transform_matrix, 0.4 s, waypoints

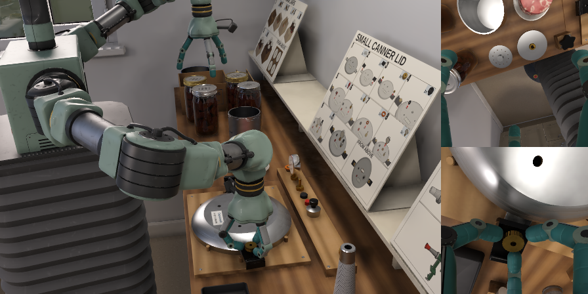R 398 -394 32, 0 0 -100, 95 -31 0, 31, tips 0 -24 133, 20 12 133, -20 11 133. L 459 160 299, 0 0 -100, 0 -100 0, 142, tips 0 82 147, 71 -41 147, -71 -41 147. Base. Camera 129 -1177 673, 24 87 -43, 96 -29 -5
right matrix: 0.306 0.952 -0.001 0.398 0.952 -0.306 -0.002 -0.394 -0.003 0.000 -1.000 0.032; gripper: 0.031; thumb: 0.000 -0.024 0.133; index: 0.020 0.012 0.133; middle: -0.020 0.011 0.133
left matrix: 1.000 0.000 -0.002 0.459 0.000 -1.000 0.002 0.160 -0.002 -0.002 -1.000 0.299; gripper: 0.142; thumb: 0.000 0.082 0.147; index: 0.071 -0.041 0.147; middle: -0.071 -0.041 0.147
base: 0.000 0.000 0.000

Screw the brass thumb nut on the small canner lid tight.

right matrix: 0.306 0.952 -0.001 0.398 0.952 -0.306 -0.002 -0.393 -0.003 0.000 -1.000 0.032; gripper: 0.020; thumb: 0.000 -0.019 0.133; index: 0.015 0.009 0.133; middle: -0.015 0.008 0.133
left matrix: 1.000 0.000 -0.002 0.459 0.000 -1.000 0.001 0.160 -0.002 -0.001 -1.000 0.299
